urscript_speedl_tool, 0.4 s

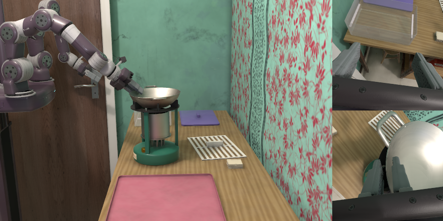R -128 319 1667, 70 66 27, 69 -52 -50, 20. L -396 332 2217, 81 58 7, 5 5 -100, 94. Base. Camera 602, -1 24 97, 100 2 0

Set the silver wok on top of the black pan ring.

speedl(in_tool([0.004, 0.000, -0.007, 0.00, 0.00, 0.00]), a=5) # right
rq_move(201) # right
speedl(in_tool([0.000, 0.000, 0.000, 0.00, 0.00, 0.00]), a=5) # left
rq_move(0) # left
set_base([0.000, 0.000, 0.000])
